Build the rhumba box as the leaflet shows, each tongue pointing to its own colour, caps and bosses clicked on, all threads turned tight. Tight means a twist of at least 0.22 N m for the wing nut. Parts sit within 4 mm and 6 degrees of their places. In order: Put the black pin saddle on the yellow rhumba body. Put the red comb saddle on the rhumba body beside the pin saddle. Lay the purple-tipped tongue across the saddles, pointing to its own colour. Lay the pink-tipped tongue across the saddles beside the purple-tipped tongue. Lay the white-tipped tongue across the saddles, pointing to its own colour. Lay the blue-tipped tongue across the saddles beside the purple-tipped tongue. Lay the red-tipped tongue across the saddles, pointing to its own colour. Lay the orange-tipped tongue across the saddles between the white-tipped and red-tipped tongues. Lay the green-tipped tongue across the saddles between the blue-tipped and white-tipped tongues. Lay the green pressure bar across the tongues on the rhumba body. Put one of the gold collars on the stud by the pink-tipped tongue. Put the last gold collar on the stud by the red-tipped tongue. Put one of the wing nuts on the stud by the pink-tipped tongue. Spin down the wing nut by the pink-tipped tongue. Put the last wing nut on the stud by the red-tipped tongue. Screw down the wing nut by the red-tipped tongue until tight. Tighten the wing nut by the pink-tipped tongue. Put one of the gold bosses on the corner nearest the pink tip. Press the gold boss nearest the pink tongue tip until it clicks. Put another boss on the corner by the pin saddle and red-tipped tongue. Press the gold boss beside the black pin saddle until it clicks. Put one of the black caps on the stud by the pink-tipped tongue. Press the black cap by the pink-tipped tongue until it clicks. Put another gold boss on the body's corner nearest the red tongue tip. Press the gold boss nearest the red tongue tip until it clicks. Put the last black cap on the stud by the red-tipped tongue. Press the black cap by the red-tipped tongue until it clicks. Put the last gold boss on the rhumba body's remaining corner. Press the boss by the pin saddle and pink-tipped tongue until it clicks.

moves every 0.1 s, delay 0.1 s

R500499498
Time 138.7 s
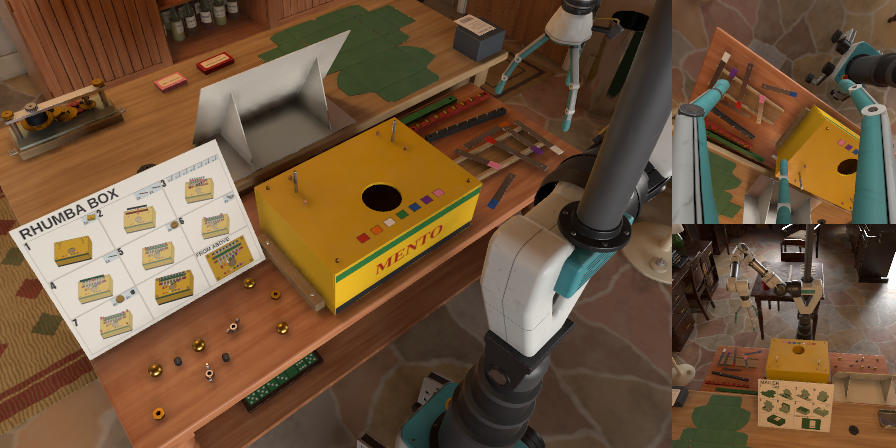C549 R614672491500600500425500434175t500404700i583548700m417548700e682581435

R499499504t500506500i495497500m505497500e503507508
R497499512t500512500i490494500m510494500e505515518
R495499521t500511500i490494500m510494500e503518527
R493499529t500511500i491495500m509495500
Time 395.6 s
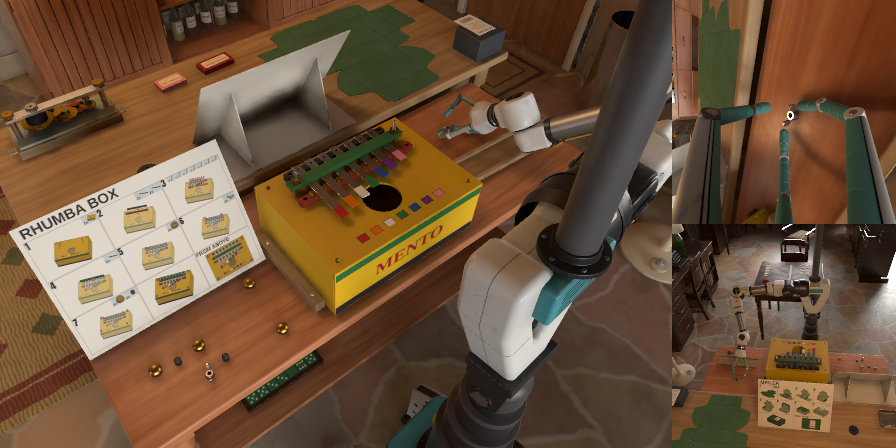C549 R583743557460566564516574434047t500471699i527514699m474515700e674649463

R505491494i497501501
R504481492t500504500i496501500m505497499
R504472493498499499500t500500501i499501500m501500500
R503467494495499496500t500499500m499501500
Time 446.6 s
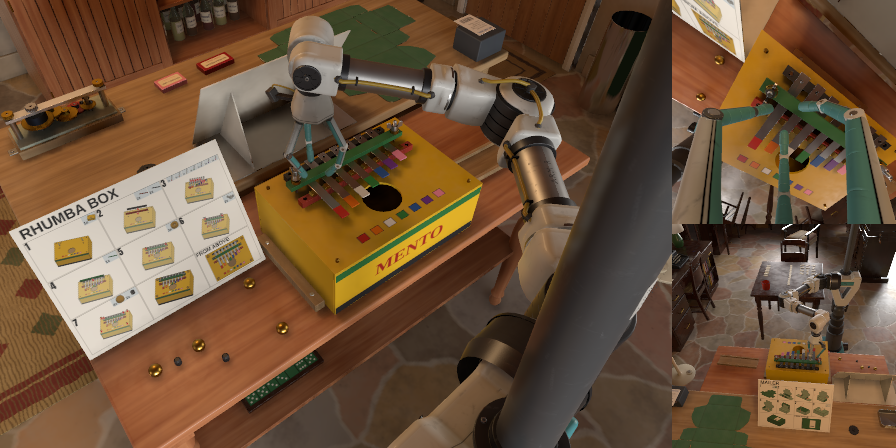C549 R490695460499600500573501568046t500475698i527516699m472516700e576637431

R473500508500470500500t500493502
R477499513501470500500t500494501
R481498517501471501500t500495501
R486498519501471500500e480497497
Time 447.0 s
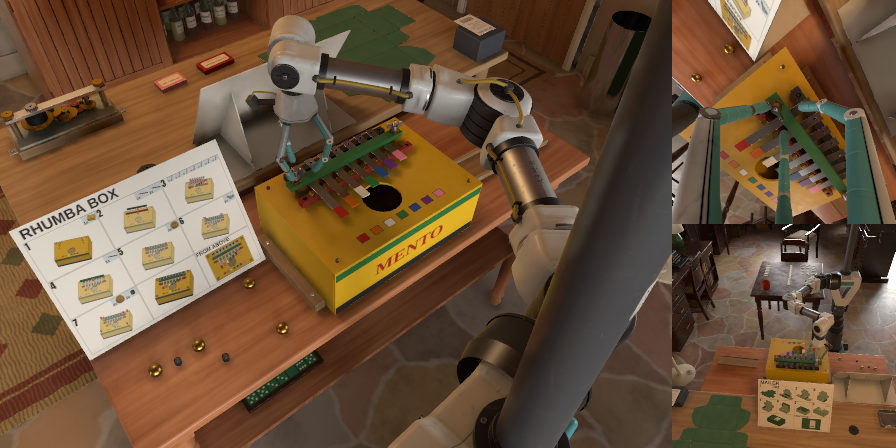C549 R481696462500600500544500590051t500468700i527516699m472516700e567637430

R492498521501471500500t500501500
R499497519501471500500t500503500
R506497516501471500500t500505499
R512498509501471500500t500507499
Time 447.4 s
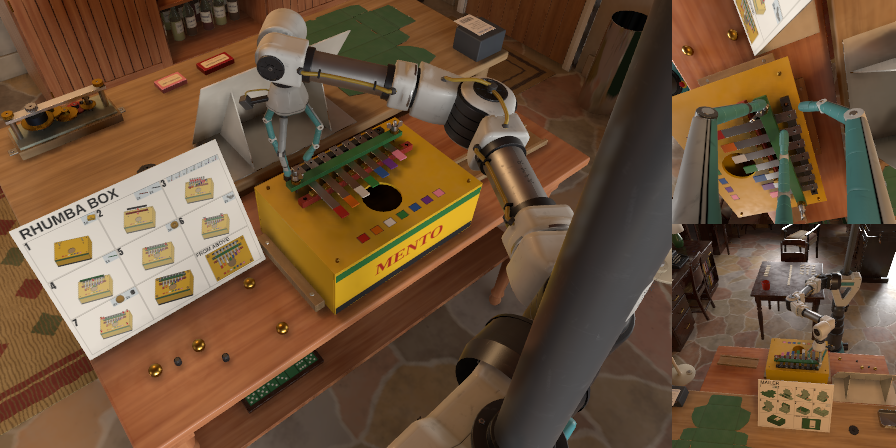C549 R478696468500600500513500599054t500462701i527516699m472516700e561636430

R516499501500471500500t500508498
R515500491500470500500t500507499
R512500483500470500500
R503501477500470500500e511501501
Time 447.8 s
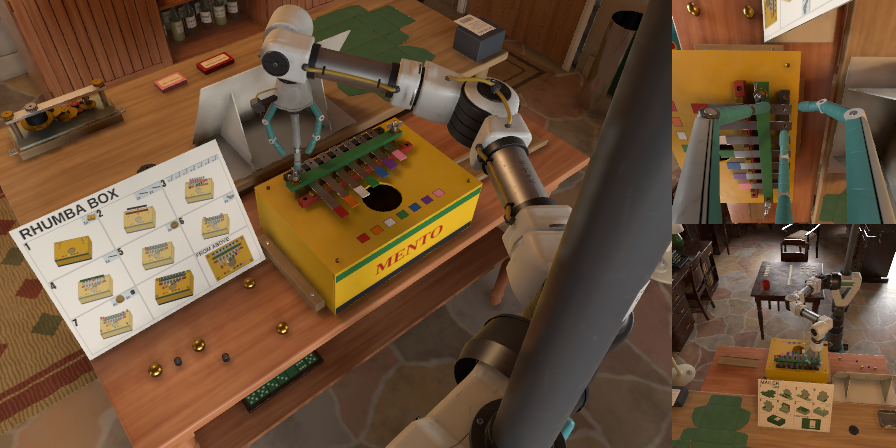C549 R480696470499600500486500599050t500469699i527516699m472516700e564637430

R495501474500470500500t500497501
R487501475501471499500t500495501
R481500477500471500500t500493501
R477499482500471500500t500494501
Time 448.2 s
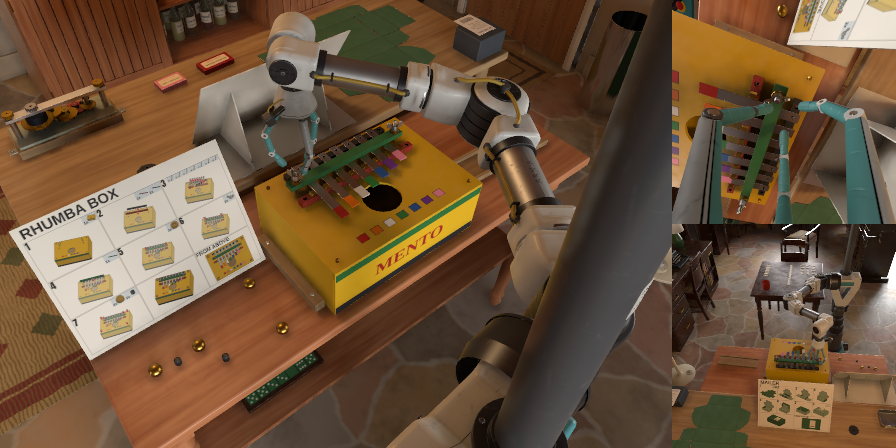C549 R481696463499600500452500588047t500473699i527516699m472516700e567637430

R475498487500471500500t500494501
R474498492500470500500
R475497498501471500500
R478497503501471500500t500502500
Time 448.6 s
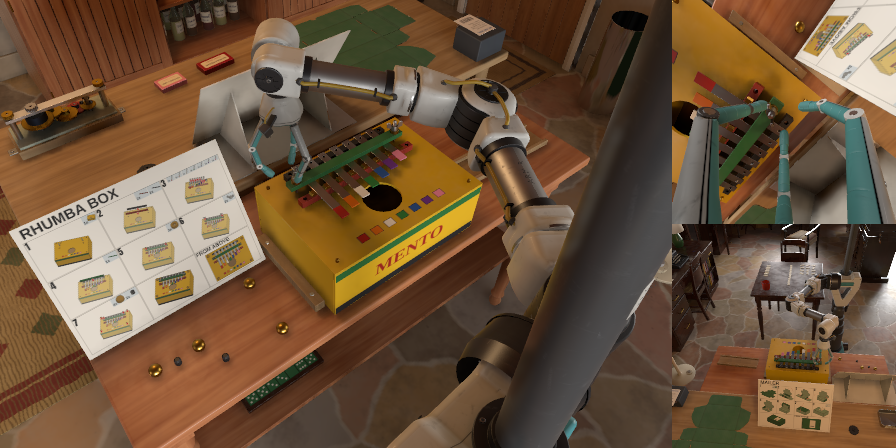C549 R474696459500600500427500568053t500465700i527516699m472516700e561637430

R484497508501471500500t500504499
R492498512500471500500t500506499e488497496
R500498514500471501500t500508499
R509498511501471501500t500508499
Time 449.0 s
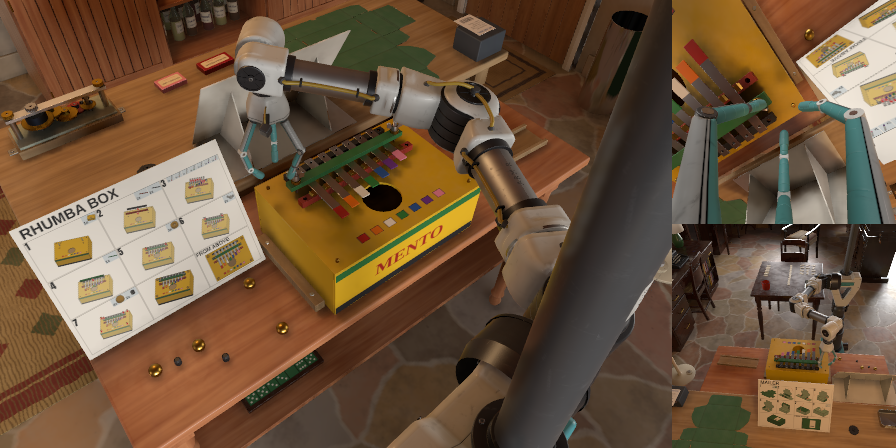C549 R469696460500600500411500545054t500463700i527516699m472516700e554637428

R517499506501471501500t500505499
R521500498501470500500
R522500489501470500500
R519500480501470500500t500496501
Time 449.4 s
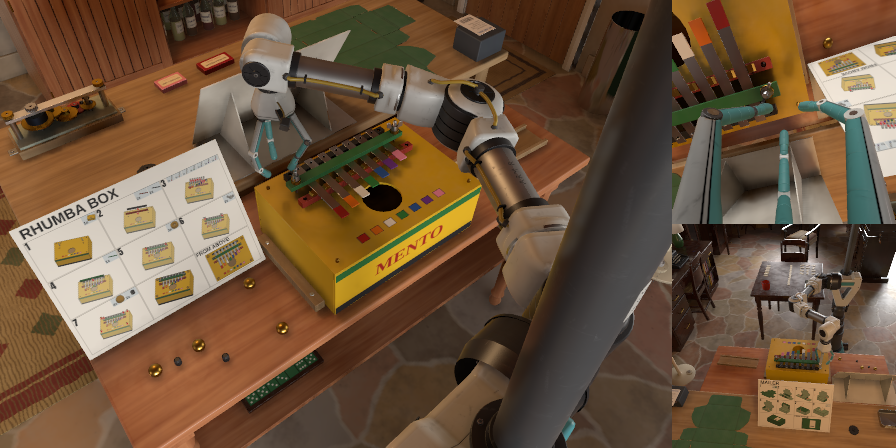C549 R472696463499600500401499511046t500474698i527516699m472516700e558637429

R515499475500471500500t500494501
R508499472500471499500t500493501
R502499471500471499500t500494501e507500501
R496498472500471499500t500495501e501499500
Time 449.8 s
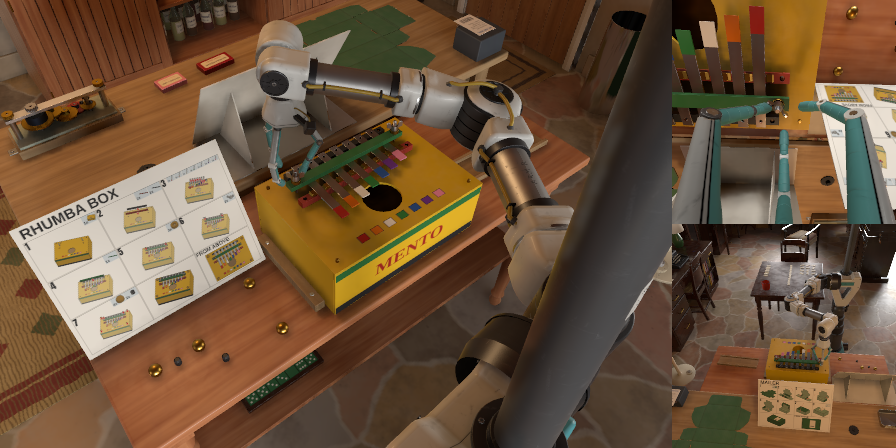C549 R477696457499600500402499479049t500471699i527516699m472516700e565638430

R491497475500471500500e495498500
R487497480500471500500t500501500
R484498485500471500500t500503500
R484498493500471500500t500505499
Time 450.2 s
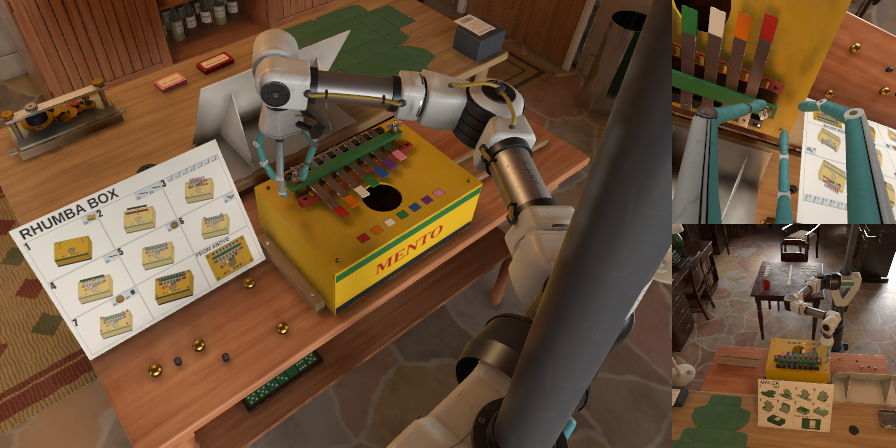C549 R475696450499600500414500450054t500463700i527516699m472516700e565637430

R485498501500471500500t500507499
R491498510500471500500t500508499
R498499515500470500500t500506499
R507500517501470501500t500504499
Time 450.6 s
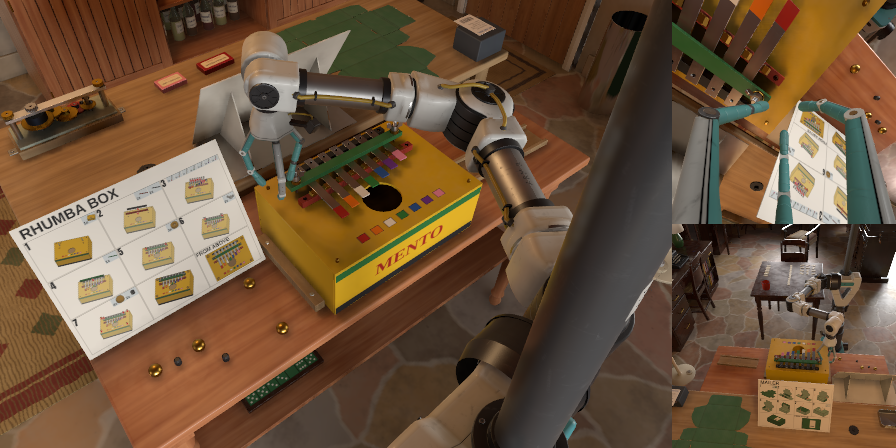C549 R471696448500600500430500428051t500467700i527516699m472516700e560638429

R517501515501470500500e514501502
R524501510501471500500t500497501e521501503
R528501504500471500500t500494502e526501503
R527500498500471500500t500492502
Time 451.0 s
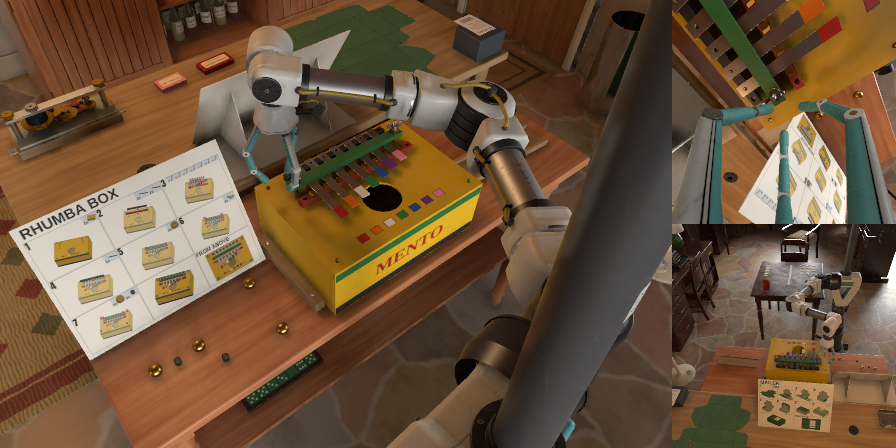C549 R474696454499600500461500408046t500475698i527516699m472516700e563638430

R525500495500472500500t500493501
R520499493500475500500t500494501
R514497493500480500500
R508489494
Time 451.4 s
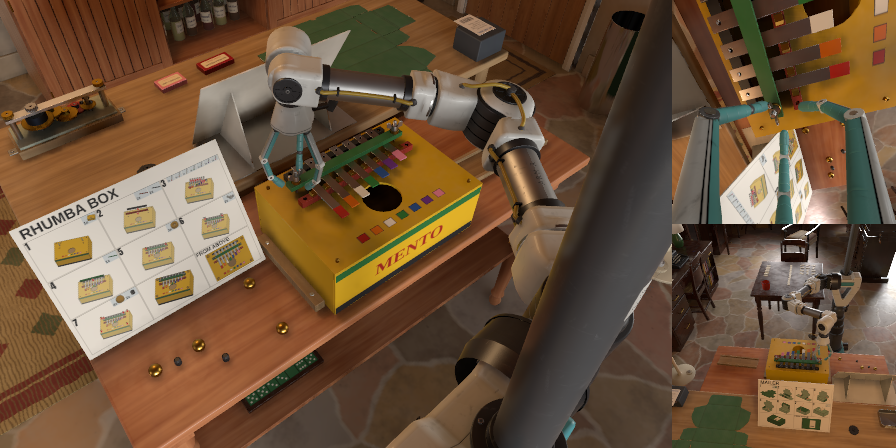C549 R482697453499600500490500400052t500466700i527516699m472516700e571639431

R503482498500494499500t500502499
R499481505t500503499
R496487512t500504499
R496494512
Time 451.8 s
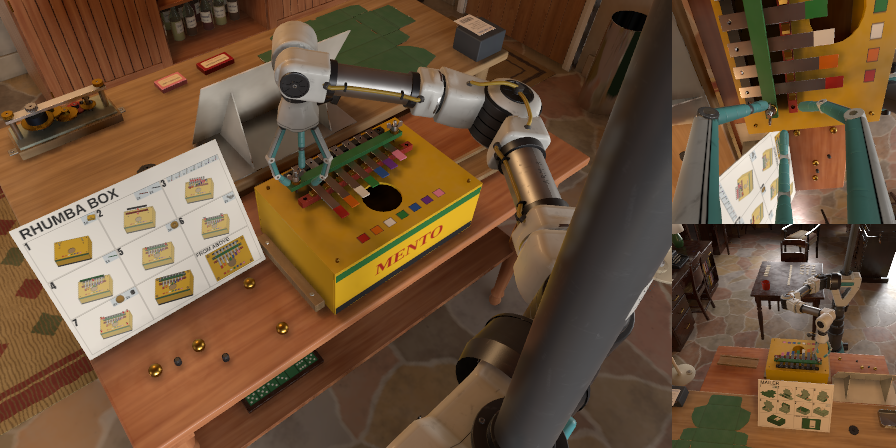C549 R484693453499600500501500400052t500467700i527516699m472516700e572637431

R497497508
hold
hold
hold
